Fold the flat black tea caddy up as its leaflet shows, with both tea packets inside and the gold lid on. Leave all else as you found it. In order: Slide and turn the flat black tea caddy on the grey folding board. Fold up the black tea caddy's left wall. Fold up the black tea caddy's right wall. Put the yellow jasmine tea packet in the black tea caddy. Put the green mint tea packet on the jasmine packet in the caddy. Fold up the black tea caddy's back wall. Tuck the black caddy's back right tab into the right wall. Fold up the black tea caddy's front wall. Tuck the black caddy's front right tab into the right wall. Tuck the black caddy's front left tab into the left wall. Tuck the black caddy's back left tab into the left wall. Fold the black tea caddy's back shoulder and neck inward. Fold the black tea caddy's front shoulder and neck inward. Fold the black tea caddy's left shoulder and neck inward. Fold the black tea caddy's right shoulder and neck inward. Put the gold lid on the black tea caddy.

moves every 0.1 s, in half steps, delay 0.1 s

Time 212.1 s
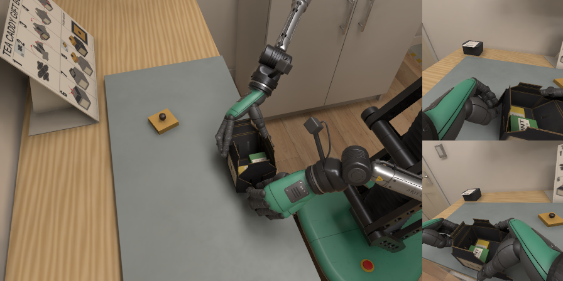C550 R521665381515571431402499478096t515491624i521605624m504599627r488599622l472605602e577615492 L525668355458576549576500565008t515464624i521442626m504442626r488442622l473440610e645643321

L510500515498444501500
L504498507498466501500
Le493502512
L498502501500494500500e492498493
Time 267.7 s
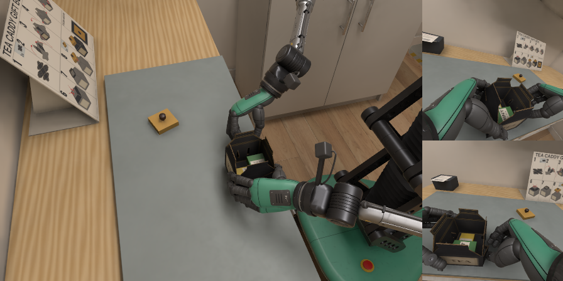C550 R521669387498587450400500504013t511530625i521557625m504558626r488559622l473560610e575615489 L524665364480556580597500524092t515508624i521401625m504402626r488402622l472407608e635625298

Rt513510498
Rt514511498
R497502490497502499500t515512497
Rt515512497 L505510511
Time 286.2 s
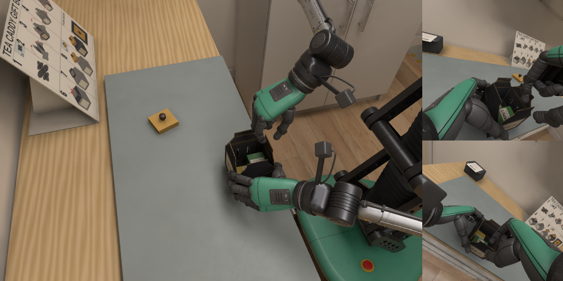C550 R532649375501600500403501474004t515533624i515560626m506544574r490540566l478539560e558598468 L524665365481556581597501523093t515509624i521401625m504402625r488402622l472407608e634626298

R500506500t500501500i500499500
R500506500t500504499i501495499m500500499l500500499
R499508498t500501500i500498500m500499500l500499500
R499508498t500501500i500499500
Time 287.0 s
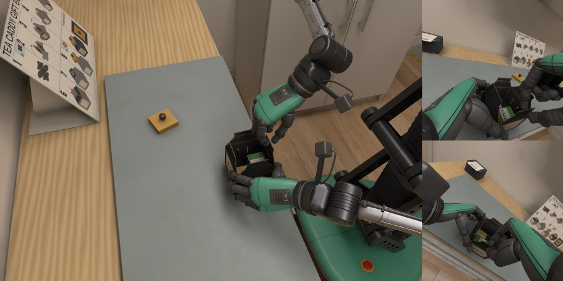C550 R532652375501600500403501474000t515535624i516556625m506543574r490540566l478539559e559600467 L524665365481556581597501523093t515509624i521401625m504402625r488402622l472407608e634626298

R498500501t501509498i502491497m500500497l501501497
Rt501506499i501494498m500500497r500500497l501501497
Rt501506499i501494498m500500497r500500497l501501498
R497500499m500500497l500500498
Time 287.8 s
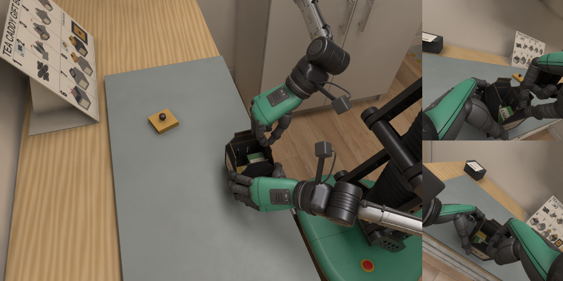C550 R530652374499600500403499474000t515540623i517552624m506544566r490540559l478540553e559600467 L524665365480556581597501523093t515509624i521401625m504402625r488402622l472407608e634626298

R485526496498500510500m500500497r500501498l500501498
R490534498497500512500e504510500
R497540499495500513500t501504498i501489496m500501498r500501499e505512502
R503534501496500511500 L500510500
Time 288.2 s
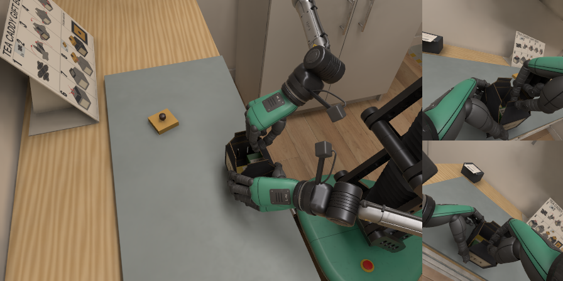C550 R527657374491600497404491474000t516544622i517555626m506544563r490541557l478541551e559601467 L524665365481556581597501523093t515509624i521401625m504402625r488402622l472407608e635625298

hold
R503500501501500497500r500502499 L502508499i500509502
R497486499504500489500t501503499
R500476500504500489500
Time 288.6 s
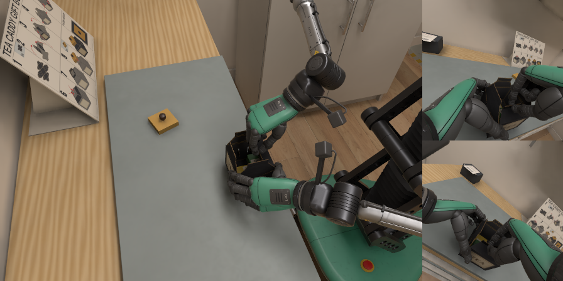C550 R527658374492600497404491475000t515541622i517553625m506545562r490543556l478541551e559602467 L524665365481556581597501523093t516510624i522401625m505403625r488402622l472407608e634625298

R510474502501500497500
R512480503499500503500t500503499i501495498
R508492503499500503500t500501500i500501500
Rt500500499i500502500 L500508500
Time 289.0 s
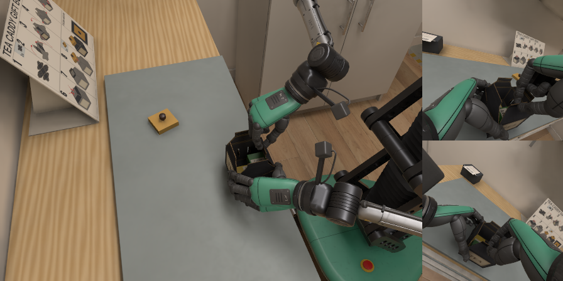C550 R529653374492600497404492475000t515540623i517553625m506545562r490543556l478541551e559600467 L525665365481556581597501523093t516510624i522400625m505403625r488402622l472407608e634625298

Rt500499500i499502500
Rt500498500i499502500
Rt500497500i499503500
Rt500497500i500504500
Rt500497501i499505500m500500502r500498502l500499502
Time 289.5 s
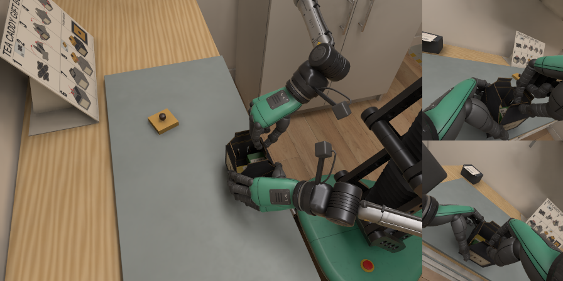C550 R529654374492600498404492475000t515538623i516557625m506545562r490543556l478541551e559600467 L524665365481556581597500523093t516510624i522400625m505403625r488402622l472407608e634625298

Rt500497501m500499507r500499503l501497503
Rt500496501m500499505r500498506l501498505
R497484499501500497500t500497501i500501500m500499507r500499504
R495458498502500490500m500500505r500497504
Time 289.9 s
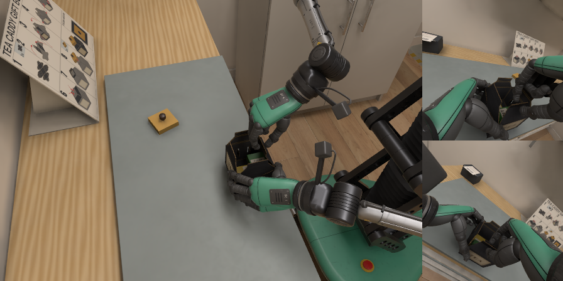C550 R529654374492600498404492475004t515534624i515561625m506544568r490541560l479539555e559600467 L524665365481556581597500523093t516510624i522400625m505403625r488402622l472407608e634625298

R479446494503500488500t500497500i500502500m500500505r500498503l500500502
R454454489502500490500t500497500r500499503
R437474484m500500502l500500502e490476476
R431490482500500500500
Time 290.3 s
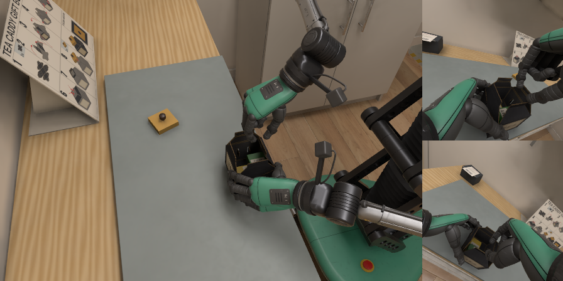C550 R523644373499600499403499475008t515530624i516563625m507543573r490539564l478539558e557595464 L524665365481556581597500523093t516510624i522400625m505403625r488402622l472407608e634625298

R442498486r500501501l500500502
R457500490499500503500
R472500493r500501501
R487502495
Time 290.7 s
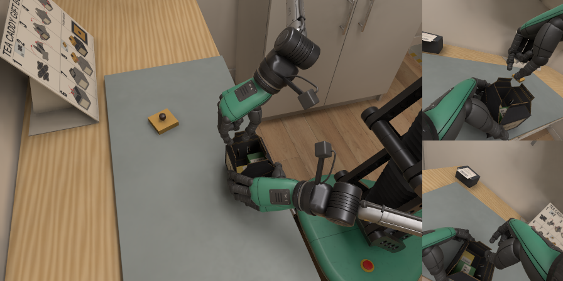C550 R512644370498600499403498475009t515530624i515563625m507543574r490540565l478539560e557594460 L524665365481556581597500523093t516510624i522400625m505403625r488402622l472407608e634625298

hold
hold
R498500501 Lt499483503i498510501
hold
hold
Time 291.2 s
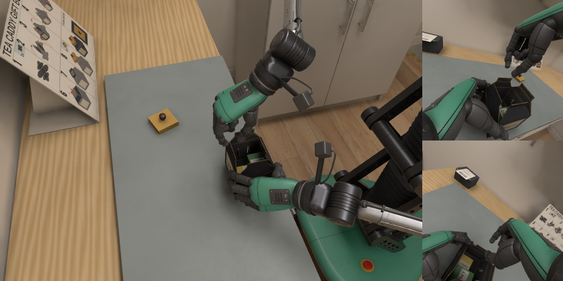C550 R511644370498600499403498475009t515530624i515563625m507543574r490540566l478539560e557594460 L524665365481556581597500523091t516508624i521402625m505403625r488402622l472407608e634625298

R501518502501500502500t500504500i500496500
R503536501500500504500
R503544501t500504500i500496500 Lt498487503i499507502r500503501
R500534500t500501500 L502508499i499506502
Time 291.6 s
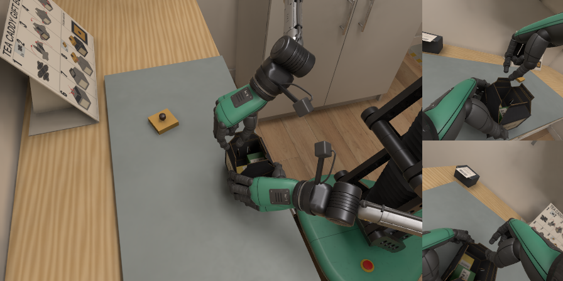C550 R512649370496600499403496475003t515533624i516560625m507543574r490540566l478539560e557597460 L524665365481556581597501523091t516508624i521402625m505403625r488402622l472407608e634625298

R500520500t501505498i501494498m500500499r500500499l501500499 Lt498487503r500502500
Rt500503500i500496500m499500500r499500500l501500500 Lt498483504i499509502r500501500
hold
R498500501i500499501m500500501r500500501
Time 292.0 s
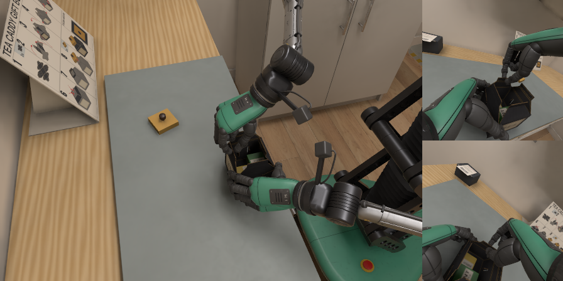C550 R512652370496600499403496475000t515537624i516556625m506543574r490540566l479539560e558598460 L524665365481556581597501523096t515512623i521400625m505402625r488402622l472407608e634625298

Rt500503500i501496500
Rt500504500i501495500
Rt500504500
Ri499500500
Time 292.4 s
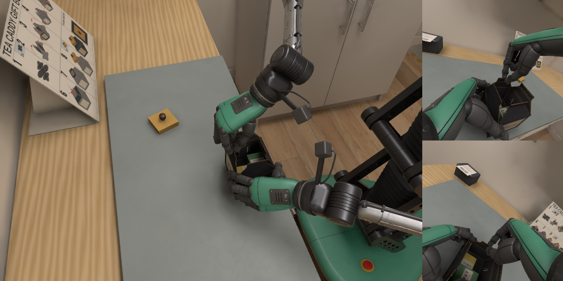C550 R512652370496600499403496475000t515539624i517553626m506543574r490540566l479539560e558598460 L524665365481556581597501523094t516510624i521400625m505402625r488402622l472407608e634625298

R503502501502500495500t500503499i500495498m500500499r500500499l500500499
R507506501502500490500t501507497i502491496m500500497r500500497l500500498
R512510503502500490500t501511496i502489496l501500497
R515514504503500492500t501513495i501492496m500500497r500500497
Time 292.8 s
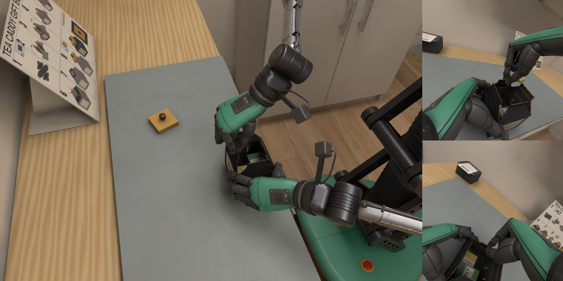C550 R513652370500600500403500475000t515537625i517549625m506543572r490540564l479539558e558598460 L524665365481556581597501523094t516510624i521400625m505402625r488402622l472407608e634625298

R517520503502500490500i501493497m500500497r500500497l501500497
R515526504503500488500t501512496m500500497e500502496
R508532503504500485500i501494497m500500497r500500497l500500498
R500532500505500487500m500500497r500500497l500500498
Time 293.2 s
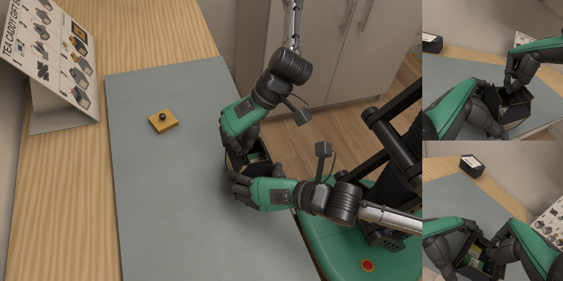C550 R516657371508600502404508475000t515537625i517549625m506543568r491540561l479539555e558599459 L524665365481556581597501523094t516510624i521400625m505402625r488402622l472407608e634625298

R499524498502500490500
R499508498501500497500i501495498m500500497r500501497l500501498
R504492500498500505500
R504478500497500512500
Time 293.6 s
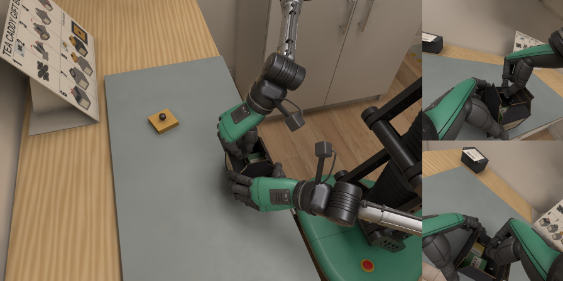C550 R516658371510599502404511475000t515536625i517548625m506543565r491541557l479540553e558600459 L524665365481556581597501523094t516510624i521400625m505402625r488402622l472407608e634625298

R497472499499500507500t501514495m500501498r499501499l500501499
R489474496501500497500t501511496i501496498m500501499
R491484495t500503499i500498500r500501500
R496492497t500499500i499500500m500499501r501499500l500499501
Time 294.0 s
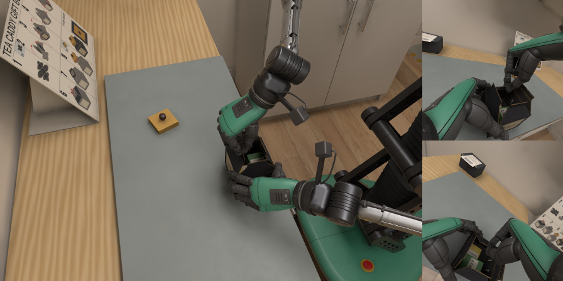C550 R515654371509600502404509475000t515537624i517550625m506544564r490542557l478541552e558598459 L524665365481556581597501523094t516510624i521400625m505403625r488402622l472407608e634625298

Rt500498500i500501500
Rt500497500
Rt500497500i500501500
Rt500495500i499506501m500500502r500500502l501500501
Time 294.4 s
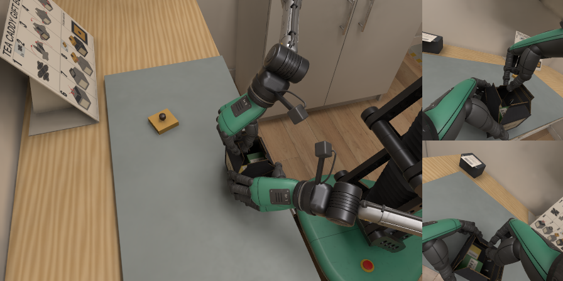C550 R515654371509600502404509475000t515534624i517552625m506543564r491541557l478540553e558598459 L524665365481556581597501523094t516510624i521400625m505402625r488402622l472407608e634625298

Rt500493500i498512500m500500505r499500504l501499502
Rt500496500i499509500m500500503r499499504l500499505
Rt500499500m500500506r499500506
R500496500t500503500m500500505
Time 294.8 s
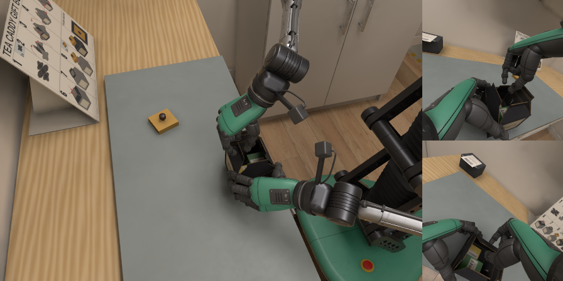C550 R515653371509600502404509475009t515529624i516561626m507543569r490540562l478539557e558598459 L524665365481556581597501523094t516510624i521400625m505402625r488402622l472407608e634625298

R501470502499500507500m500500505l501500502
R502444504495494513500t500500499i499502500r500500502
R504446509495472513500t500499500l501500502e497474544
R505468515497446508500e501476557
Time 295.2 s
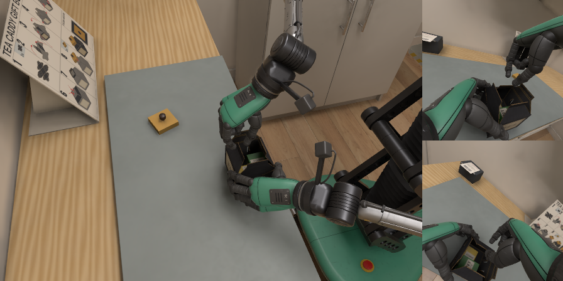C550 R516645371502600500405502468008t515531624i515563626m507543574r490540565l479539559e557595463 L524665365481556581597501523094t516510624i521400625m505402625r488402622l472407608e634625298

R505488520499432503500
R505496520500426500500
R506500522499424498500
R505502520499424498500
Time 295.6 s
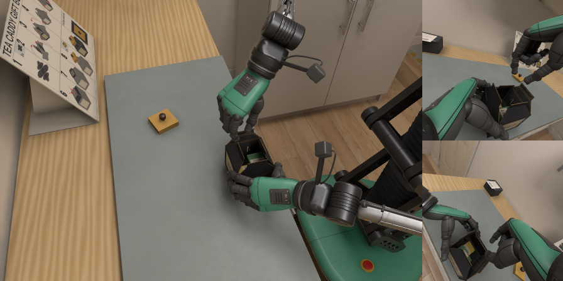C550 R517643375500600501433501426009t515530624i515564626m507543574r490540566l479539560e558592474 L524665365481556581597501523094t516510624i521400625m505402625r488402622l472407608e634625298

R503502521499426498500
R503502521499426498500
R503500521497426499500
R503500521499426498500
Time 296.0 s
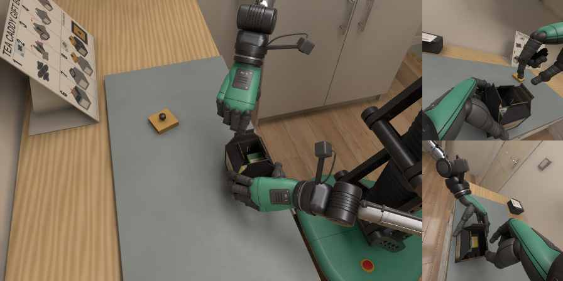C550 R518644380500600501478501402009t515530624i515564626m507543574r490540566l479539560e560593477 L524665365481556581597501523094t516510624i521400625m505402625r488402622l472407608e634625298

R503500516500434500500
R504502513500444500500
R503502510499460498500e494500483
R501500506499472498500
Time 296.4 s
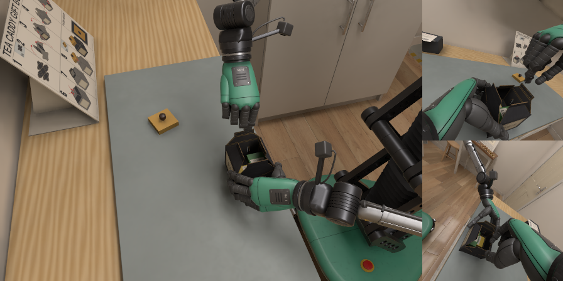C550 R519644383500600501518501402009t515530624i515564626m507543574r490540566l479539560e559594474 L524665365481556581597501523094t516510624i521400625m505402625r488402622l472407608e634625298

R499500503500484500500
hold
hold
R497502495500528500500
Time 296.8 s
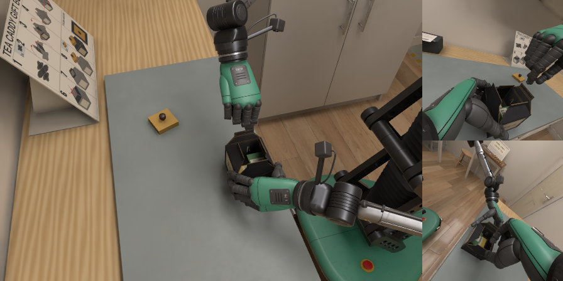C550 R519644383500600500525500403009t515530624i515564626m507543574r490540566l479539560e558594473 L524665365481556581597501523094t516510624i521400625m505402625r488402622l472407608e634625298

R496504487498558501500
R496504482495572503500
R495502480493574504500
R494502478495574503500
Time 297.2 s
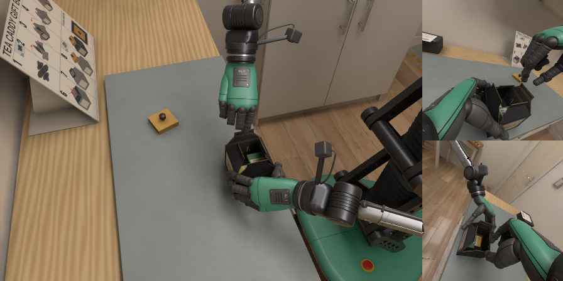C550 R518644380498600498480498402009t515530624i515564626m507543574r490540566l479539560e560593479 L524665365481556581597501523094t516510624i521400625m505402625r488402622l472407608e634625298

R494504478495574503500
R494504478495572504500
R495504480495572504500e494506478
R494504478495574504500e492512466
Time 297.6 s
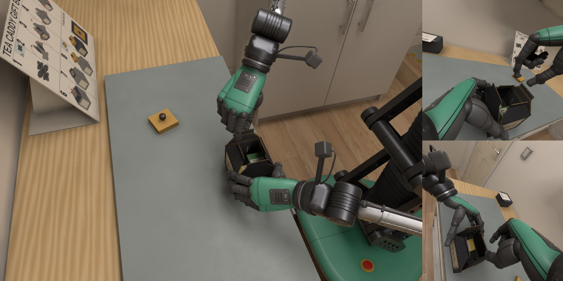C550 R517645376495600497435494424009t515530624i515564626m507543574r490540566l479539560e560594477 L524665365481556581597501523094t516510624i521400625m505402625r488402622l472407608e634625298

R492502479495574504500e493518454
R493502481495566504500e493518450
R495502485497554504500
R497504490499540503500
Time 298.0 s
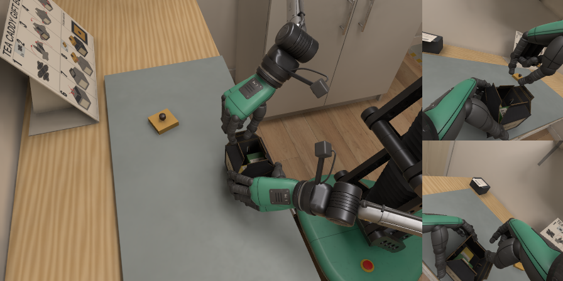C550 R516646372491600496409490461009t515530624i515564626m507543574r490540566l479539560e558597468 L524665365481556581597501523094t516510624i521400625m505402625r488402622l472407608e634625298

R496500493500528500500
R498502496500516500500
hold
hold
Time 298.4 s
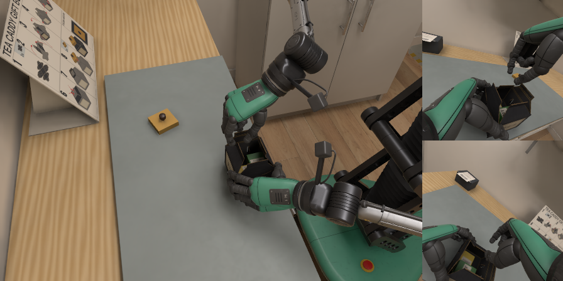C550 R515646371490599497404490474009t515530624i515564626m507543574r490540566l479539560e558598464 L524665365481556581597501523094t516510624i521400625m505402625r488402622l472407608e634625298

hold
R500520500499500512500t500505500i501495500
R504538500494500521500t501505499i501495499l500501499
R505544502494500516500t500502500i500497500l500501500
